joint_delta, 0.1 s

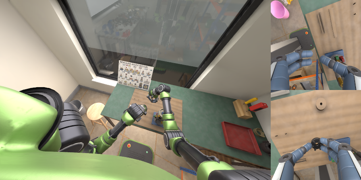R joints -17 18 83 34 -84 115, 563 -12 146, 0 -5 -100, -12 -99 5, 21, tips 0 -19 144, 12 19 146, -12 19 147. L joints -35 -17 134 -7 -79 -169, 346 54 218, -3 1 -100, 92 -39 -3, 17, tips 0 18 129, 12 -16 130, -12 -16 130. Torso joints 802. Base. Camera 102 22 947, 54 17 -82, 29 -96 0

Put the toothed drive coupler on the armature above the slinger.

R517460641497392537485t500513495i500487496m500486495 L500500500500500500501t500500500i500500500m500500500 B500500500
